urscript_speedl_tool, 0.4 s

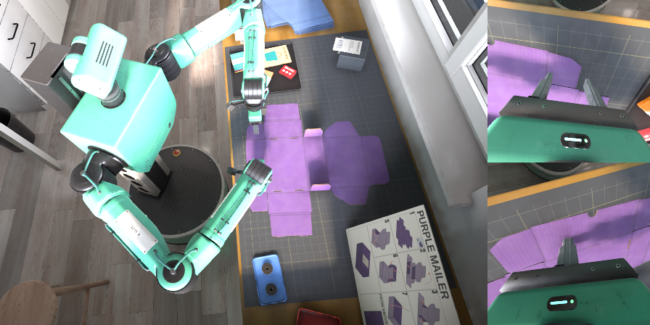R -27 1083 435, -1 95 30, -2 -30 95, 0. L -35 1064 663, -1 100 -6, -2 6 100, 64. Base. Camera 1101, -7 90 42, 100 8 0

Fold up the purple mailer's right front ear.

speedl(in_tool([0.001, -0.026, -0.020, 0.09, 0.01, 0.00]), a=5) # right
rq_move(209) # right
speedl(in_tool([-0.002, -0.017, 0.001, 0.00, 0.00, 0.00]), a=5) # left
rq_move(135) # left
set_base([0.000, 0.000, -0.002])
